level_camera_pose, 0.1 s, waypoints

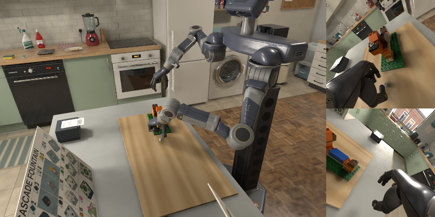R -35 567 1323, 0 100 0, -97 0 -23, 51, tips 15 14 124, 24 80 126, 6 79 125, -10 40 66, -21 39 59. L -37 661 941, 0 100 0, 61 0 -79, 12, tips 18 -28 107, 18 -66 108, 6 -44 74, -10 -40 66, -22 -40 59. Base. Camera 699, -1 47 88, 100 3 0
R491642581500600500403500477051t500500500i500500500m500500500r500500500l500500500 L491665485500600500561500421012t500500500i500500500m500500500r500500500l500500500 B500500500

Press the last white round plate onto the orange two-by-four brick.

R491642581500600500403500477050 L491667485499600499562500421013t500501501m500500499
